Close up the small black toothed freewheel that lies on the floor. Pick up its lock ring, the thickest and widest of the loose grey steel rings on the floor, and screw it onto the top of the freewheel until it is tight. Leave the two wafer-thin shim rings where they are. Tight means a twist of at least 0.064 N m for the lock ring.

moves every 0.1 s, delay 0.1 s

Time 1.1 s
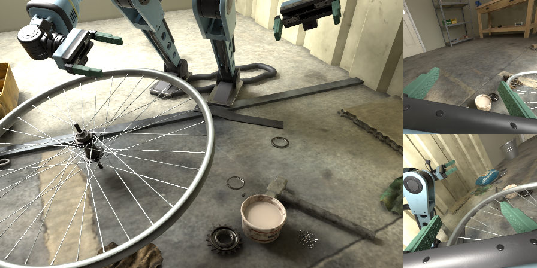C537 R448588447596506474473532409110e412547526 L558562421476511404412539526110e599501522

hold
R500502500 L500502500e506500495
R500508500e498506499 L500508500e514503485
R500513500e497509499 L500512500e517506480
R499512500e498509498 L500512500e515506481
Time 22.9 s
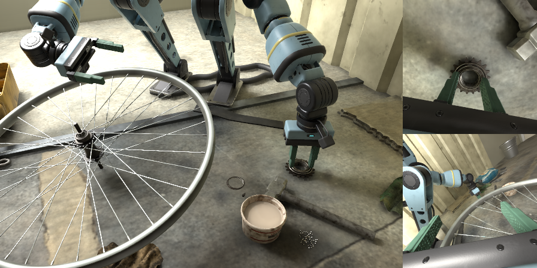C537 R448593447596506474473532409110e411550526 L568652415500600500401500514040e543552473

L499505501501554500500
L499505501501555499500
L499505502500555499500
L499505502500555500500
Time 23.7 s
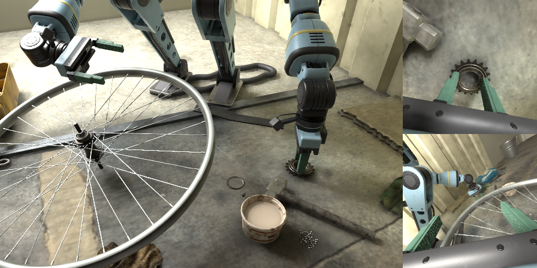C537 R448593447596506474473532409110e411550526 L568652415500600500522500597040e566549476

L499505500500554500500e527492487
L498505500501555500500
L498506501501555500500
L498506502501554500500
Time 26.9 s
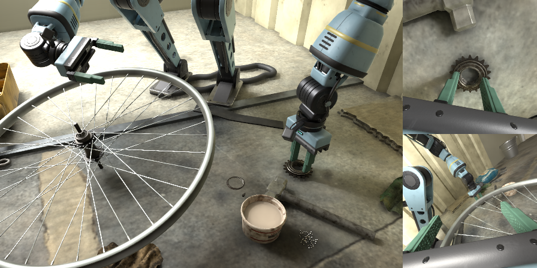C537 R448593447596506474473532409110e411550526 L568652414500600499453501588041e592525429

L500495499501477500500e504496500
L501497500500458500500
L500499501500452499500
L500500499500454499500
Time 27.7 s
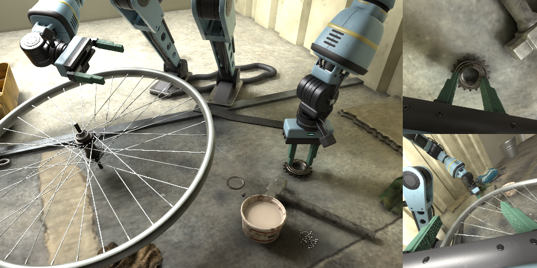C537 R448593447596506474473532409110e411550526 L568651414500600500401500490040e596526435

L499500499500447499500
L499500499500447499500
L500500500499447499500
L500500500499446499500
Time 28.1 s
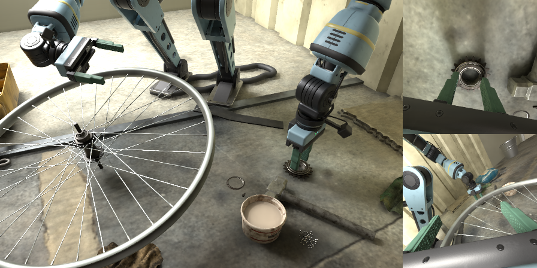C537 R448593447596506474473532409110e411550526 L568651414500600500440500420040e596529441

L499500499500447500500
L499500499500447500500
L500500500500447499500
L499500500500447499500
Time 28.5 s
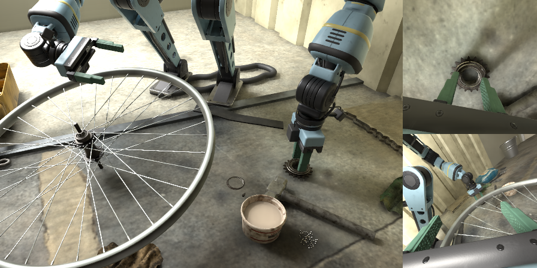C537 R448593447596506474473532409110e411550526 L568651414500600500517500402040e596532449

L499500500499447499500
L500500500499447500500
L500500500500447500500
L500500499500446499500
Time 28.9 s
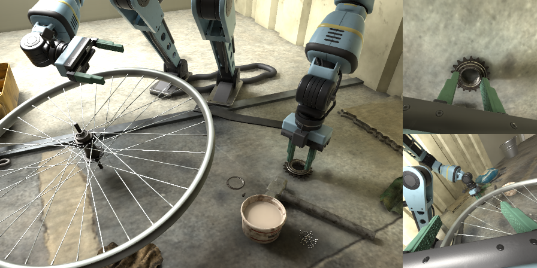C537 R448593447596506474473532409110e411550526 L568651414500600500584500445040e593536457

L499500500499446499500
L499500500499447500500
L500500500500447500500
L500500499500447499500
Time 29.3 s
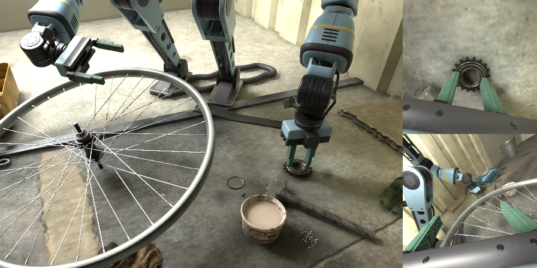C537 R448593447596506474473532409110e411550526 L567651414499600500594500534040e585542468

L500500500499447499500
L500500499499447499500
L500500499499447500500e478509511
L500500499499447500500
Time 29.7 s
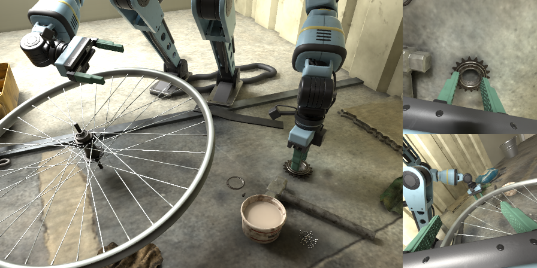C537 R448593447596506474473532409110e411550526 L567651414500600500548500588040e578546473

L501500500499447499500
L500500500499447499500
L500500500499447499500
L500500500499447500500
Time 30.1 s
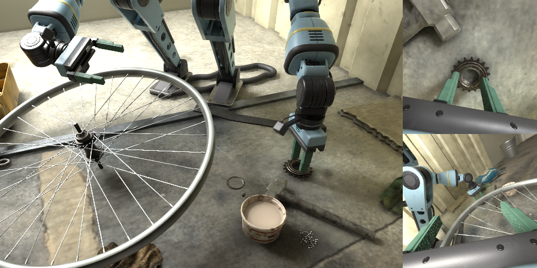C537 R448593447596506474473532409110e411550526 L567651414500600500459500591040e563550478

L500500500500446500500e473505499
L501500500500447499500
L500500499499461499500
L500500500500483500500
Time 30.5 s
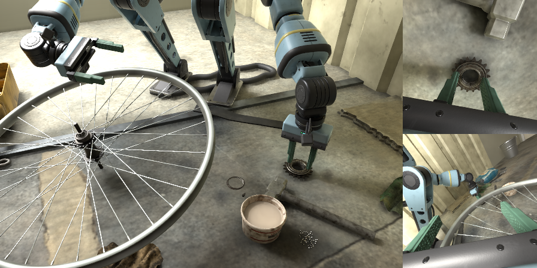C537 R448593447596506474473532409110e411550526 L567651415499600500410499544040e553552477

hold
hold
L499500500
L499503501
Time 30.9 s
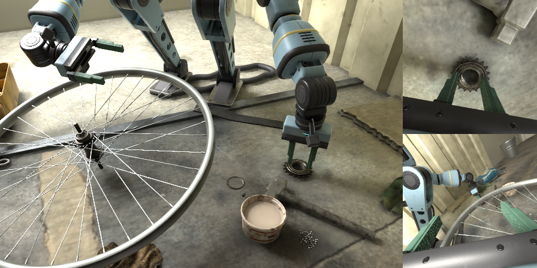C537 R448593447596506474473532409110e411550526 L567651414499600501407499537040e551552476

L499506501
L500507501
L500506500500504499500
L500505500500523499500
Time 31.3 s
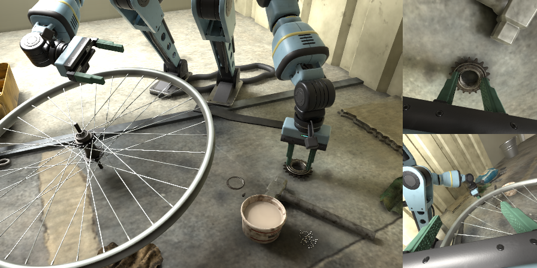C537 R448593447596506474473532409110e411550526 L566653415499600501407499538041e551552476

L500506500500543500500
L500506501500553500500
L500505501500555499500
L500505501500555499500e530494496
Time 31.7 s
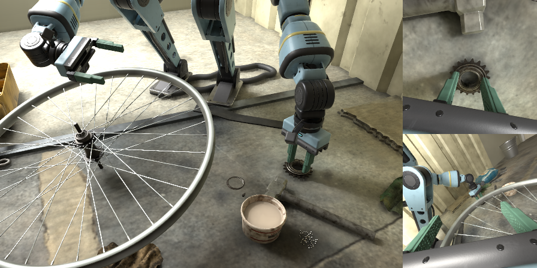C537 R448593447596506474473532409110e411550526 L566653414499600500449499586041e559551476

L500505500500554500500
L500505500500554500500
L500505499500555500500
L500505499500555500500
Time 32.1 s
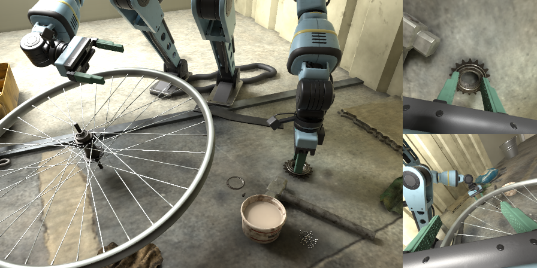C537 R448593447596506474473532409110e411550526 L567653415499600500538500593040e574547473

L500505500500555500500
L499505500500555500500
L499505499500554500500
L499505499500554500500
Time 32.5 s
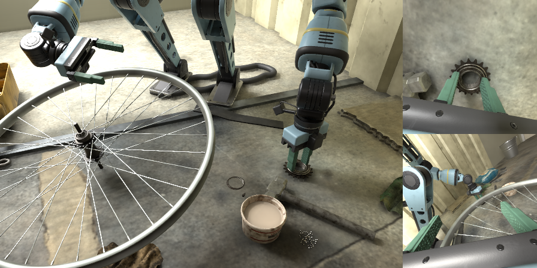C537 R448593447596506474473532409110e411550526 L567653414500600500590500544040e582544469

L499505500500555500500
L499505500500555500500
L498505499500554500500
L498505499500554500500
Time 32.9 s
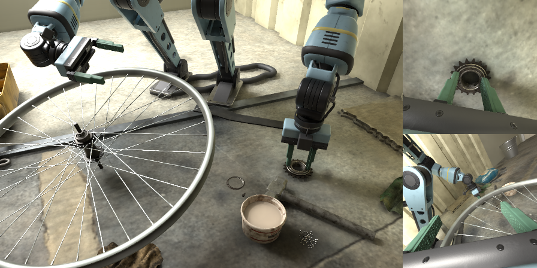C537 R448593447596506474473532409110e411550526 L567652414500600500589500454040e590538459

L498505500500555500500
L499505501500554500500
L498505501501554501500
L498506500501555501500
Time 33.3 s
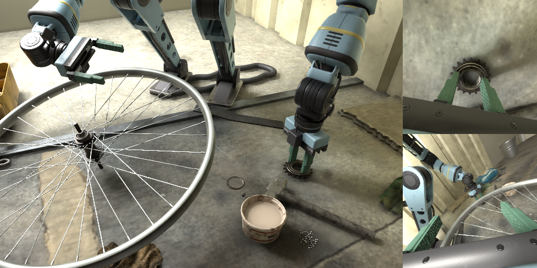C537 R448593447596506474473532409110e411550526 L568652414500600500536500407040e593535453

L498506501500554501500
L498506501500554501500
L498507501501555500500
L498507501501555500500
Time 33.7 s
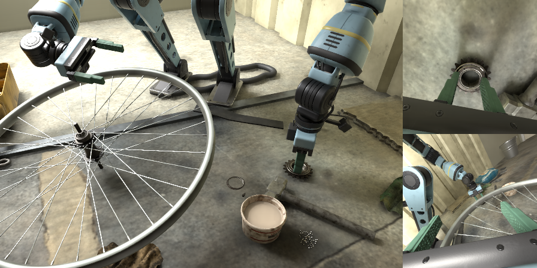C537 R448593447596506474473532409110e411550526 L568652413500600500456500410040e595532446

L498507501501554501500
L498508501501554501500
L498508502501554500500
L498508502500555500500
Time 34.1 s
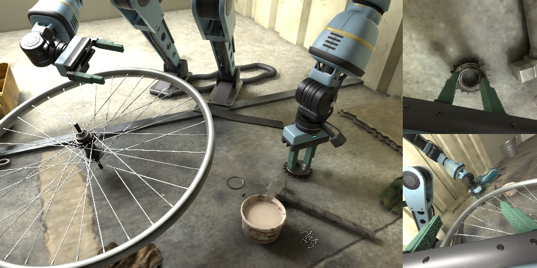C537 R448593447596506474473532409110e411550526 L568652413500600500404500472039e594529438

L498508502501554501500
L499508503501550501500
L499508503501544501500
L499508503501535500500
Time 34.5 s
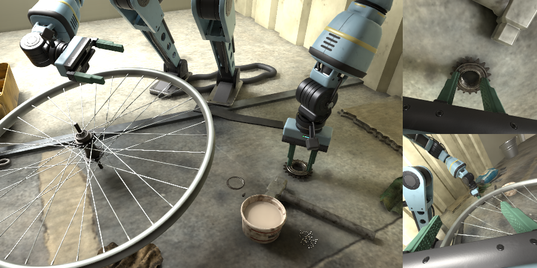C537 R448593447596506474473532409110e411550526 L568652413500600499411500546040e593527432

L498508502501526501500
L498508504501515501500
L498508504501506500500
L497508504
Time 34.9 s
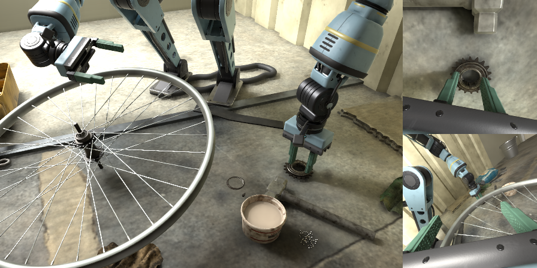C537 R448593447596506474473532409110e411550526 L568652412500600499430501571040e592526429

hold
L497507504
L497503504
L497496503
L499484502
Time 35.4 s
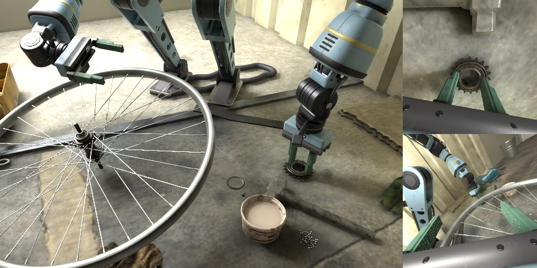C537 R448593447596506474473532409110e411550526 L568652413500600500431500572040e592525429

L501472499499499500507
L500466499497496499500
L500465500494493497516
L500464499488489496500
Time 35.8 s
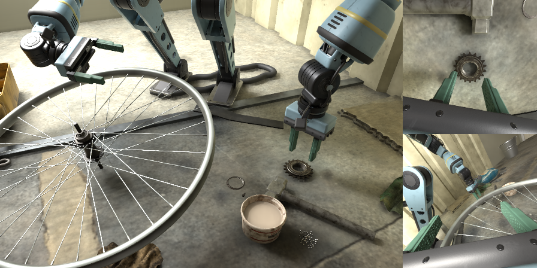C537 R448593447596506474473532409110e411550526 L568640413502600496428504569054e600518429

L500464499484486495514
L500465499483485496500
L499468499483485497505
L499476499487489498500
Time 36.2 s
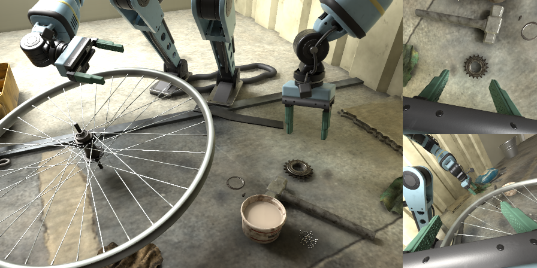C537 R448593447596506474473532409110e411550526 L568624413511596475416522550080e609511435

L499485499492493499500
L500493499496497500500
L500498500498499500500
L500500500
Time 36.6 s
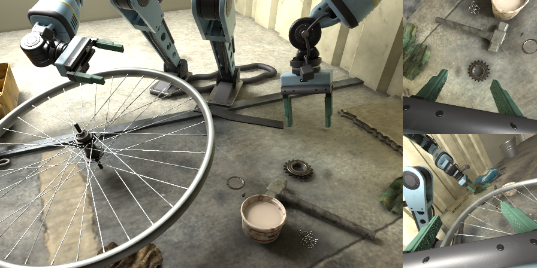C537 R448593447596506474473532409110e411550526 L568619412514593466413528539080e611509437

hold
hold
hold
hold
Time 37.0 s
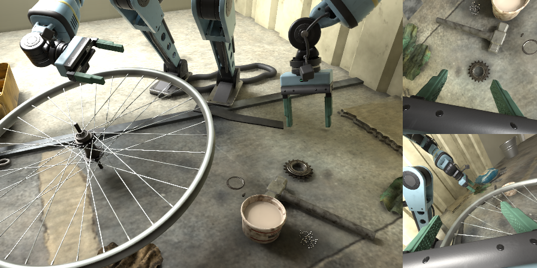C537 R448593447596506474473532409110e411550526 L568619412515593465412528539080e611509437

hold
hold
hold
hold
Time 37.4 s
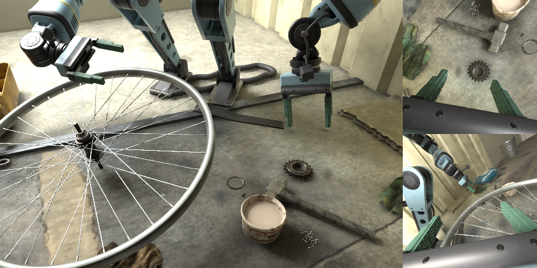C537 R448593447596506474473532409110e411550526 L568619412515593465412528539080e611509437

done
